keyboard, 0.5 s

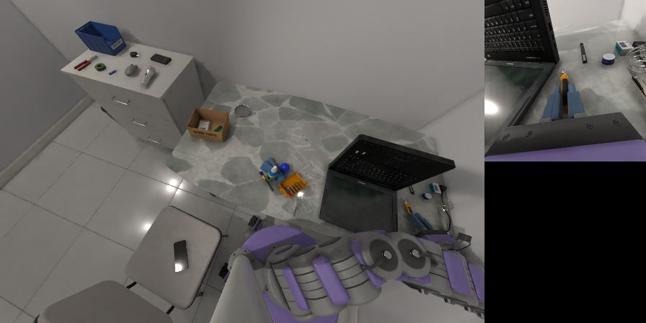R 786 777 107, -1 37 93, 100 0 1, 15. Base. Camera 797, 0 89 45, 100 0 0

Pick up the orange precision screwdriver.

> a32 r24 s59 e6 x15
